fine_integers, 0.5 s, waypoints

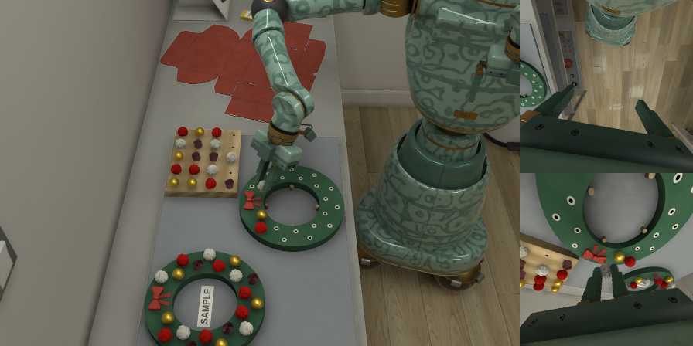R 547 -446 108, 36 -21 -91, 50 86 0, 18. L 348 28 311, 0 0 -100, 0 100 0, 110. Base. Camera 1393 -209 1105, -65 -19 -74, -28 96 0
54742,-44626,10827,7077,26253,-1609,1767,34806,2830,31141,-9,31416,17,11000,0,0,0

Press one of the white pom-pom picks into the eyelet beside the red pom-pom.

60821,-39579,8650,7052,26218,-1592,1290,34780,2834,31141,-8,31416,6,11000,11,6,2
